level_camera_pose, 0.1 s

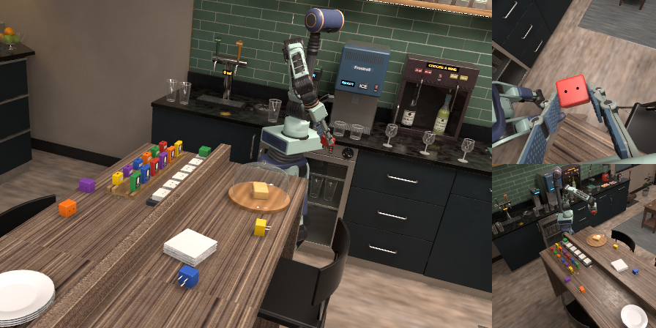R 422 618 1866, 51 83 23, 40 0 -92, 47. Base. Camera 842, 5 39 92, 99 -12 0
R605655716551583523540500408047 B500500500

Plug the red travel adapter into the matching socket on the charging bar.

R606655716551583523540500408038 B479488452
